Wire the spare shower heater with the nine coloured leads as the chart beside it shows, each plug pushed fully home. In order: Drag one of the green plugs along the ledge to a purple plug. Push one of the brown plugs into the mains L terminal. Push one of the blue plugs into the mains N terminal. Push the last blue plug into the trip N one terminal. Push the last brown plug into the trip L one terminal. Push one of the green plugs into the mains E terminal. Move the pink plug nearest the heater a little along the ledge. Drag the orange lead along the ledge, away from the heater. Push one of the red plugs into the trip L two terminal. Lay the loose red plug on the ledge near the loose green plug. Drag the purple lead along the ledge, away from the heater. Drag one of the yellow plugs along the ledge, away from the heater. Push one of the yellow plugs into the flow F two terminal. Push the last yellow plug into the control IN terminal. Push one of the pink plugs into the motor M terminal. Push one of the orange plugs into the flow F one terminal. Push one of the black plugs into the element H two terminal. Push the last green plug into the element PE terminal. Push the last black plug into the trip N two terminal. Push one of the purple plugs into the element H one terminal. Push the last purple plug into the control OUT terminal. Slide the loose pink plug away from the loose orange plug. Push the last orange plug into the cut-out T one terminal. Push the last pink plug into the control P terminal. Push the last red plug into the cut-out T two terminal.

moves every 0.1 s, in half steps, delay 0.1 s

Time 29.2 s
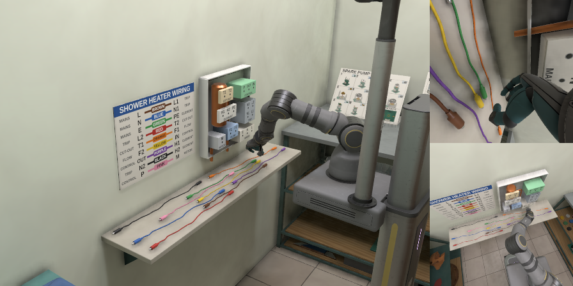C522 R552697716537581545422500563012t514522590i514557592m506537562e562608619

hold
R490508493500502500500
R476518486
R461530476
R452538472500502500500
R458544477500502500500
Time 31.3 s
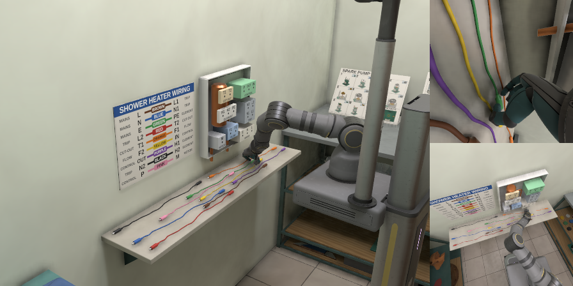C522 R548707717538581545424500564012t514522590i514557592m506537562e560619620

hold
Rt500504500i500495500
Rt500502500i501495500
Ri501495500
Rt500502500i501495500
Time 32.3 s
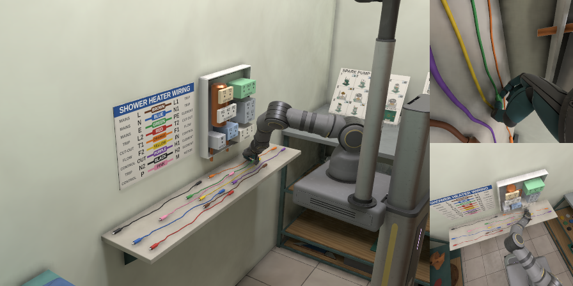C522 R548707717538581545424500564002t515528590i517547592m506537560e560619620

Rm500500497
Rm500500497
Rt502513494i502487492
Rm500500497
hold
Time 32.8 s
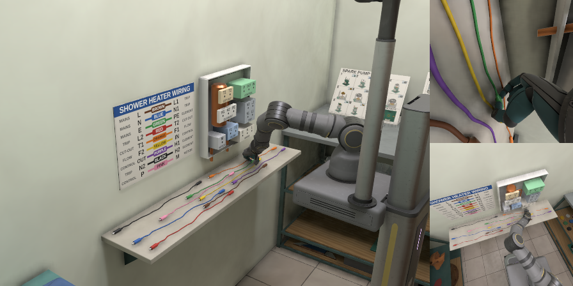C522 R548707717538581545424500564002t514527591i515547592m506537556e560619620

hold
Ri503486492m500500498
Rt502513493
Rt502511494i502489493m500500499
Rt501505497i501497496m500500504
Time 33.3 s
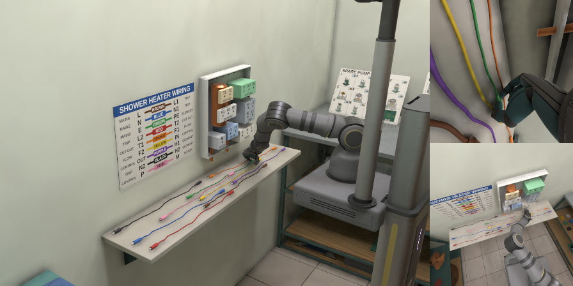C522 R548707717538581545424500564002t514528591i516547593m506537554e560619620

Rt501499499i499505498m500499506
Rt501497500i498507499m500499507
Ri498507500m500500505
Rt501497501m500501503
Rt500498501i499501500
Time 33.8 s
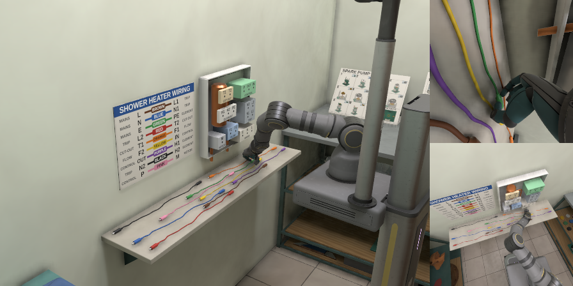C522 R548707717538581545424500564008t515525590i515555592m506536561e560619620

Ri500499500
R502500501
R503500499
hold
hold
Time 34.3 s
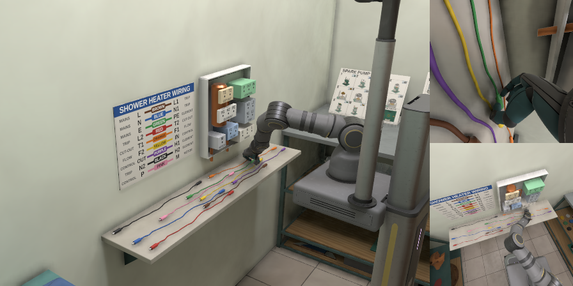C522 R548708717538581545424500564009t515524591i515554592m506537562e560619620

hold
Rt500501500
hold
Rt500501499
R502502501
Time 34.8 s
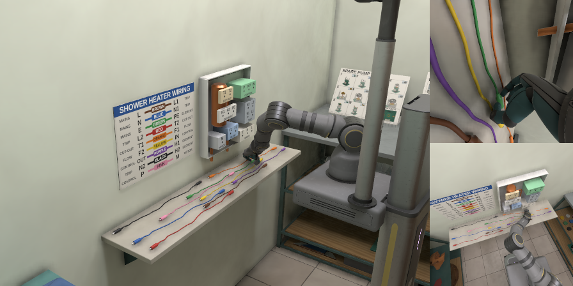C522 R548708717538581545424500564008t515525591i515554591m506537562e560619620

hold
R502506501
R500506500
R500508500
R500510500
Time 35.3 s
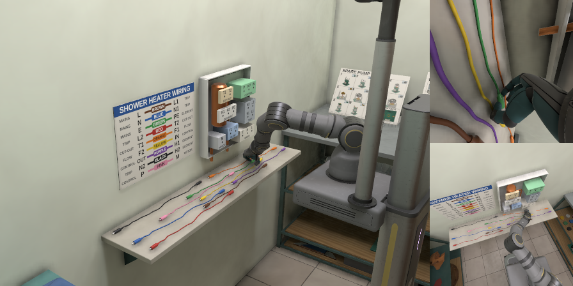C522 R549708717538581545424500565008t514525590i515554591m506537562e559620620

R500500500
Rt501500501
Ri500500501
hold
hold
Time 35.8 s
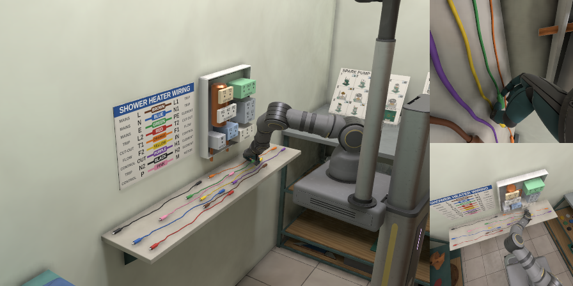C522 R549708717538581545424500564007t514525590i515554592m506537562e559619620

hold
hold
R501502503t500504500i500496500
R501504503i500495500
Ri501495500
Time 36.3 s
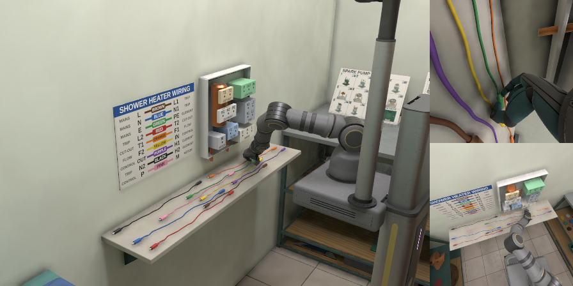C522 R548708717538581545424500564004t514527590i515551592m506537562e560619620

R502506501i500495500
Rt500499499i500497499
Rt501505497i501493497m500500498
Rt501510495i502489494m500500497
Rt502512495i503488494
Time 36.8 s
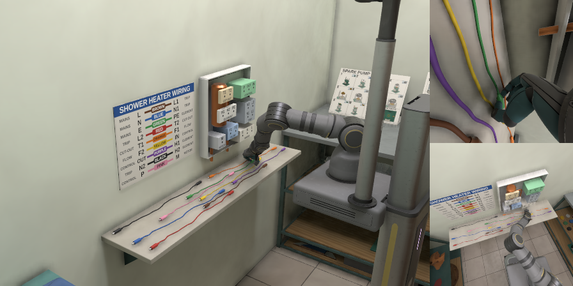C522 R548708717538581545424500564002t514528590i515549591m506537560e559620620

Rt502511495m500500497
hold
Rt502512494m500500497
R503502499
R504492500
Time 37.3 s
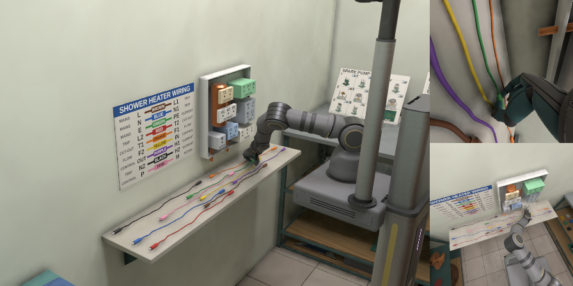C522 R548708717538581545424500564002t514528590i515549591m506537556e559620620

R510478503498502499500m500500498
R527466513496506503500
R549460527493510505500t501509496i502491495m500500498
R573464547487514509500t500505498i501494497m500500498
R583470568483516512500m500501498
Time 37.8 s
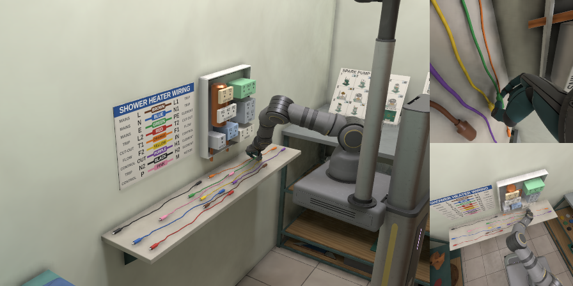C522 R554703720538583541426500568002t515528590i516548592m506537554e563612625

R567480594484514514500
R546482614488508516500
R537474623494502513500t501506497i501493496
R546460623502494510500t501508497i501492496
R567448607507488504500t501509496i502491495
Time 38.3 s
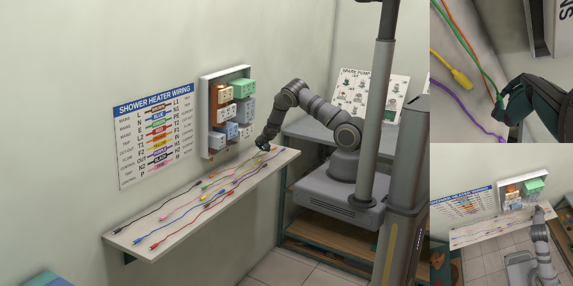C522 R565699740533589532430500571002t514528590i515548592m506538553e583604650

R589450586511484501500t501510495i502490494
R608466556510480498500t501511494i502488493
R621490526509478495500t501508497i502492496
R616522495508480493500t501506498i501494497
R599548475509484491500t501505498
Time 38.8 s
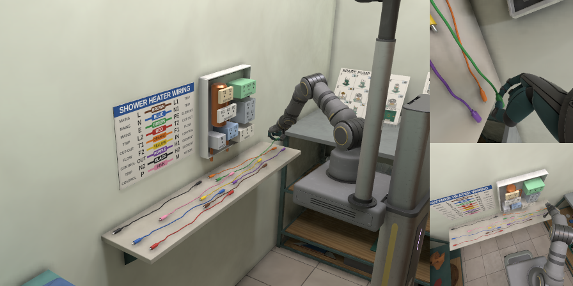C522 R585694751529586541421497562002t514529590i517548592m506538553e598601659

R564564469511490487500
R531568473512494486500
R511562483
R502550492506500492500
R501532498
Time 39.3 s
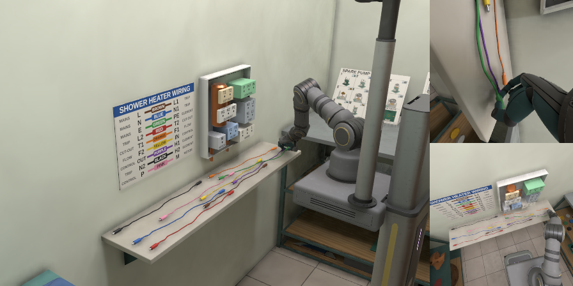C522 R593706746533581548418500558002t514528591i516548592m506538553e591609658

hold
hold
Rt501507497
Rt502508496i501492496
Rt502509496i501491495
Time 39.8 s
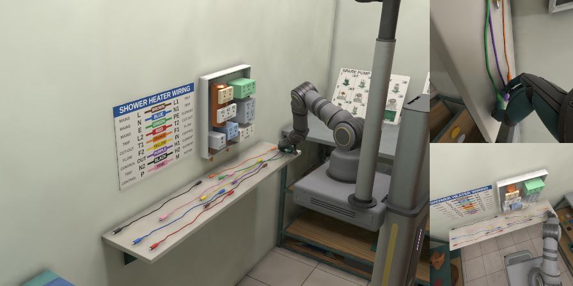C522 R593708747534581548419500558002t514528590i516548592m506538553e590611658

Rt502507496i501493496
Rt500503499i500498499
Rt500499500i501501500
Ri500502500
Rt500498500i500502500
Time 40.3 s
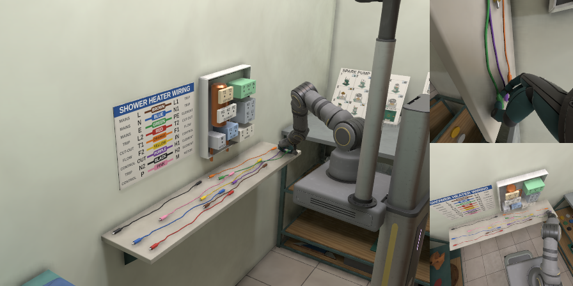C522 R593708747534581548419500558004t514527591i516549592m506538553e590611659

Rt500497500i500503500
Rt499494501i499508500m500500501
Rt500493500i499510500m500499505
Rt499493500i498509500m500498506
Rt500495500i498506501m500499506
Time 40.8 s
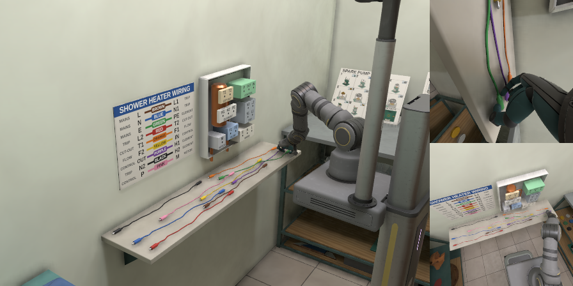C522 R593708746534581548419500558015t514520590i515558591m506537556e590611658

R500500500t501500500i499502500m499500506
Rt500504499i500497499m499500503
Rt501507498i501493498m500500499
Rt501507498i501493498
Rt501506499i501494499m500500497
